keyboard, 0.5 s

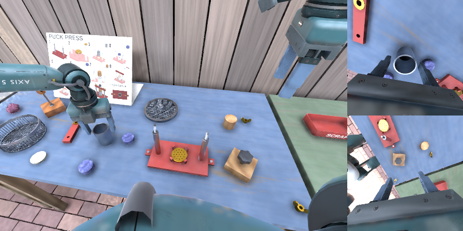R 235 172 275, 1 100 0, 33 0 95, 68. L -262 412 343, 0 100 -1, 98 0 18, 74. Base. Camera 1327, 0 71 71, 100 0 0

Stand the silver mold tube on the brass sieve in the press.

L> f1 x24
